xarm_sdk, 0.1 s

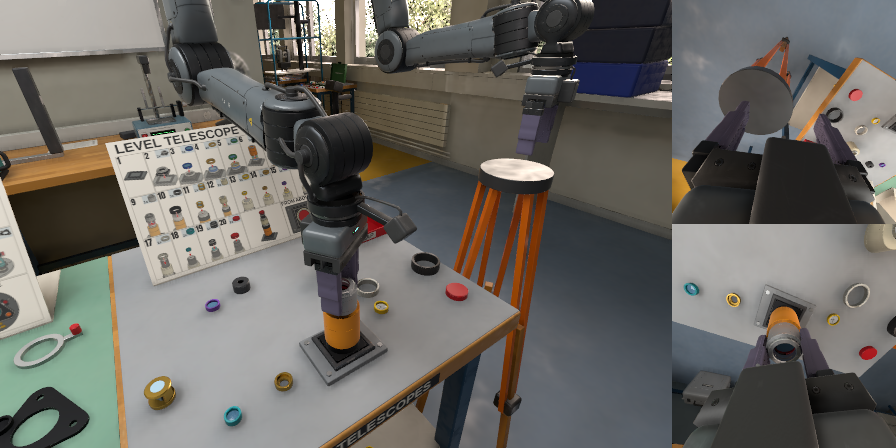R 396 -293 956, 0 0 -100, -30 95 0, 45. L 488 184 1078, 0 0 -100, 0 -100 0, 94. Base. Camera 653 -563 1272, -61 63 -48, 74 68 -4
right.set_servo_cartesian([396.3, -293.5, 956.0, 179.9, 0.0, -162.4])
right.set_gripper_position(405)
left.set_servo_cartesian([487.7, 184.1, 1077.8, -180.0, 0.0, 0.0])
left.set_gripper_position(850)
base.move(0.0, 0.0, 0.0)

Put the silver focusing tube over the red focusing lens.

right.set_servo_cartesian([396.5, -293.6, 955.0, 179.9, -0.1, -162.0])
right.set_gripper_position(505)
left.set_servo_cartesian([487.4, 184.1, 1077.7, -180.0, 0.0, 0.0])
